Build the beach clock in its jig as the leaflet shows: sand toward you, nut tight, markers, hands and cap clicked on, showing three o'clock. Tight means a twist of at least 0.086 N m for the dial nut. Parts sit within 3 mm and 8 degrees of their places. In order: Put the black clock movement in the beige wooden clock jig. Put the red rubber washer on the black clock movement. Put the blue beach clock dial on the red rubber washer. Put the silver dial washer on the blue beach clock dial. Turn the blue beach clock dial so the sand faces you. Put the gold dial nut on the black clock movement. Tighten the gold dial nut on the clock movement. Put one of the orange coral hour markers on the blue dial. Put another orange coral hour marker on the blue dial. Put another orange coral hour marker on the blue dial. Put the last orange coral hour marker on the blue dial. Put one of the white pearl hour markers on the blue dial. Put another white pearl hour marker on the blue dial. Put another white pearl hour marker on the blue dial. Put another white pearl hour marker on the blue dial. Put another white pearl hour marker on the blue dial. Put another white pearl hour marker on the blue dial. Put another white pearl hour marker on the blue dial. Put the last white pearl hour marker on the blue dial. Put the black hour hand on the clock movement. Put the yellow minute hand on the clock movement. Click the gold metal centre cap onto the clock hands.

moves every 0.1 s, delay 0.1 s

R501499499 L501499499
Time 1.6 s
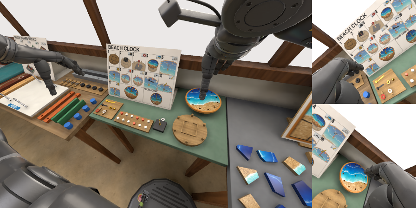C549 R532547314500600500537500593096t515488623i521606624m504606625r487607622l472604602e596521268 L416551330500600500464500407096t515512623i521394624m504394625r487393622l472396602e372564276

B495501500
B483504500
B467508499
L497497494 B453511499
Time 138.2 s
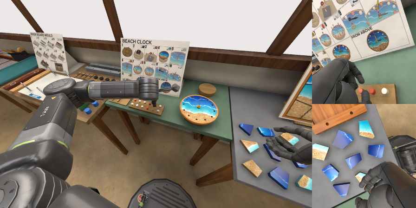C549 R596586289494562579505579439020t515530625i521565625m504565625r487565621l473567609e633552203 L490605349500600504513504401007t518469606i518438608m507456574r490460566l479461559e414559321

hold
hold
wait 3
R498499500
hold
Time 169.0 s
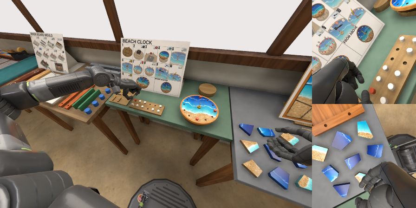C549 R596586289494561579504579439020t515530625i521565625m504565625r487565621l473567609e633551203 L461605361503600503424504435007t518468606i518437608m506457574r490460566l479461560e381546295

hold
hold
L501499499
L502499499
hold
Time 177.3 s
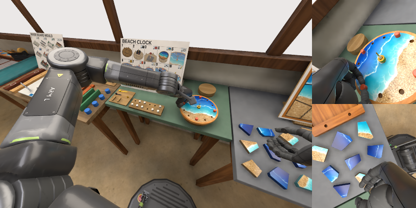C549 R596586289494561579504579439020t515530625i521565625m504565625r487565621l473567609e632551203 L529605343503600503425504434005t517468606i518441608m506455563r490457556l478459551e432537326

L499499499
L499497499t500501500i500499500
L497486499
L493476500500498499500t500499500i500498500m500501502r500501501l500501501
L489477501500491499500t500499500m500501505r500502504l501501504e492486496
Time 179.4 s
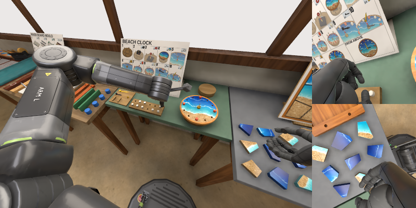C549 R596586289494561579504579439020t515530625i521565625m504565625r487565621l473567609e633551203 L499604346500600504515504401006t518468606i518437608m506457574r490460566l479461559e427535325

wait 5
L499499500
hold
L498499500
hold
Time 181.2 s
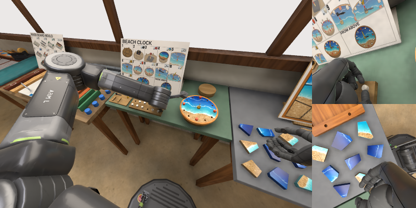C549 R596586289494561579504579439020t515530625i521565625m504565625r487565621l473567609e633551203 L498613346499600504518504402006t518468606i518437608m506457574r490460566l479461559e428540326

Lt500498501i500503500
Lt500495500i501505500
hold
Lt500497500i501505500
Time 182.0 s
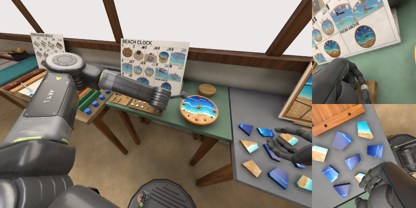C549 R596586289494561579504579439020t515530625i521565625m504565625r487565621l473567609e633551203 L498613346499600504518504402002t518466606i519442607m506457572r490460564l479461558e428540326

Lm500500497r500500497l501499497
Lm500500497r500500497
Lt501496499m500500497l500500498
Lm500500497r500500497l500500498
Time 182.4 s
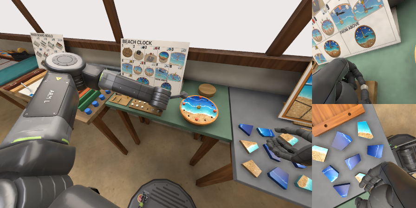C549 R596586289494561579504579439020t515530625i521565625m504565625r487565621l473567609e633551203 L498613346499600504518504402001t517466606i518442607m506456569r491460561l479460555e428540326

hold
Lm500500497r499499498l500499498
hold
hold
L499497500m500499499r500498499
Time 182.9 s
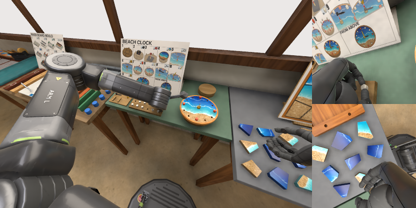C549 R596586289494561579504579439020t515530625i521565625m504565625r487565621l473567609e633551203 L498613346499600504518504402001t518466606i518442608m506456565r490459558l478459553e428540326

L499495500
L499493500
L500490499
L503483499
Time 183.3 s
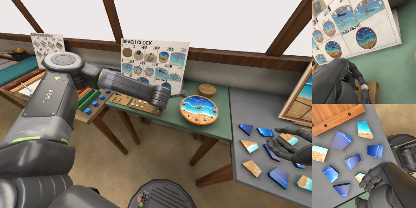C549 R596586289494561579504579439020t515530625i521565625m504565625r487565621l473567609e633551203 L498611346499600504518504402002t518466606i518442608m506456564r490458557l479459552e427539326

L508476499e507485499
L523473500
L539474501
L549477500
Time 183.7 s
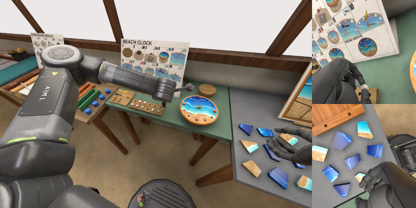C549 R596586289494561579504579439020t515530625i521565625m504565625r487565621l473567609e633551203 L507602347499600504518504402002t518466606i518442608m506456564r490458557l479459552e435534327

L551478500e550489501
L550479500500499500500
L551481501
L552485501
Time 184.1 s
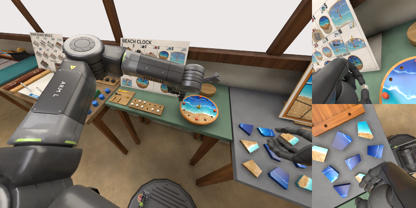C549 R596586289494561579504579439020t515530625i521565625m504565625r487565621l473567609e632551203 L527593347499600504519504402002t518466606i518442608m506456564r490458557l479459552e454530326

L553489500e553500490
L554493500501500499500e553502487
L553498501e552505484
L546509501e547518486
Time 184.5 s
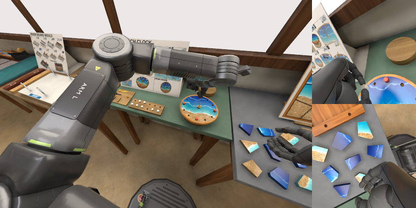C549 R596586289494561579504579439020t515530625i521565625m504565625r487565621l473567609e632551203 L549590347499600504519504402002t518466606i518442608m506456564r490458557l479459552e475531321

L538519500e539529488
L522527500e525534494
L509527500e512531498
L499519501e502522502
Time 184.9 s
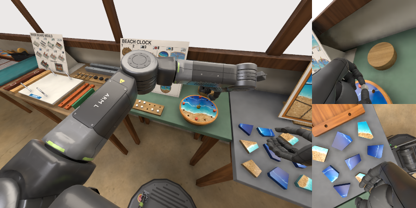C549 R596586289494561579504579439020t515530625i521565625m504565625r487565621l473567609e632551203 L560600348499600504519504402002t518466606i518442608m506456564r490458557l479459552e486542318

L498507500
L498500500
hold
L499499499500499500500
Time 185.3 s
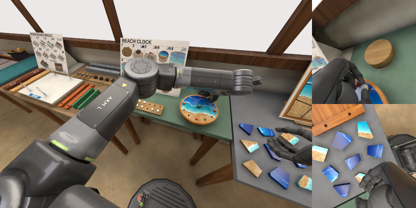C549 R596586289494561579504579439020t515530625i521565625m504565625r487565621l473567609e632551203 L560602347499600504519505402002t518466606i518442608m506456564r490458557l479459552e485544318

hold
hold
L499502499
L499504499e501508500
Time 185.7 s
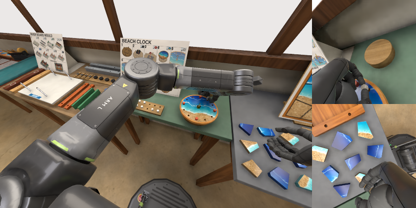C549 R596586289494561579504579439020t515530625i521565625m504565625r487565621l473567609e632551203 L560602347499600504520504402002t518466606i518442608m506456564r490458557l479459552e486545318

L499504499
hold
hold
hold
Lt500492496i501507497m500500501r500500501
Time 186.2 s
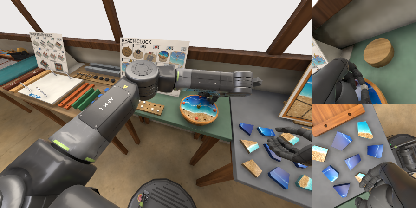C549 R596586289494561579504579439020t515530625i521565625m504565625r487565621l473567609e632551203 L560603347499600504520504402002t518466606i518442608m506456564r490458557l479459552e486546318

Lt501486492i502512493
Lt502482489i503516490r499500500
Lm500500499r500499499l500499499
L499501499i504517490r500499498
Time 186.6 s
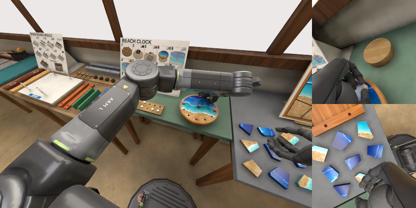C549 R596586289494561579504579439020t515530625i521565625m504565625r487565621l473567609e632551203 L560603347499600504520504402001t518465606i519442608m506456565r490458558l479459552e486546318

L499503499t502482489m500499498e501509499
L499505499e501513499
L498507499e500513500
L498508500
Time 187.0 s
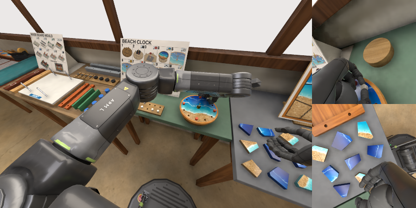C549 R596586289494561579504579439020t515530625i521565625m504565625r487565621l473567609e632551204 L560604348500600505520505402002t517465606i518442608m506455563r490457556l478458551e486550319

L499508500
L499506499
hold
hold
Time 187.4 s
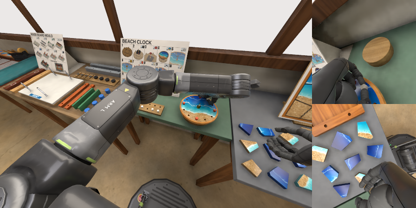C549 R596586289494561579504579439020t515530625i521565625m504565625r487565621l473567609e632551204 L560605348500600505520505402002t517465606i518442608m506455563r490457556l478458551e486551319

L498503500
L498501500t502486493i503513493
L498500500t501495498i501505498
Lt500501500i500499500
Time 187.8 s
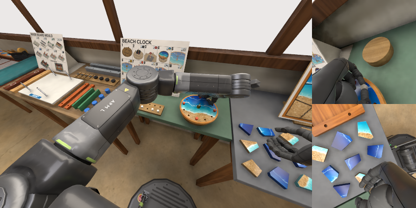C549 R596586289494561579504579439020t515530625i521565625m504565625r487565621l473567609e632551204 L560605347499600504520504402002t517465606i518442608m506455563r490457556l478458551e486550319

Lt500502500
L499500499t500502500i500498500
Lt500502500i500498500
Lt500502500i500498500
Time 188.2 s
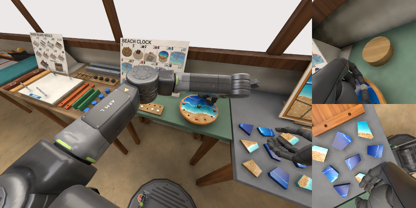C549 R596586289494561579504579439020t515530625i521565625m504565625r487565621l473567609e632551203 L560605347499600504520504402005t517468606i518440608m506455563r490457556l478458551e486550319

hold
L499496499
L498484499
L496470499i499498500m500501503r500501502l500501501
L486463498500501500500m500501506r500500504l500502504
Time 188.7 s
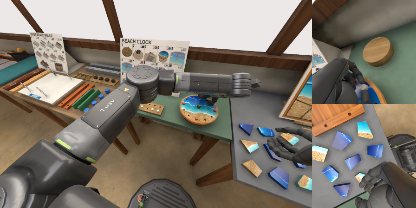C549 R596586289494561579504579439020t515530625i521565625m504565625r487565621l473567609e632551203 L560602347499600504520504402007t517469606i518439608m506455563r490457556l478458551e485548319

L473465496500502500500r500501504l500501503
L458477495500502500500t500500501m500500506l501501505e460486516
L448490493500502500500m500500505r500503504l501501504e451492517
L443500492499503500500m500500502r500502504l501501504e446499516
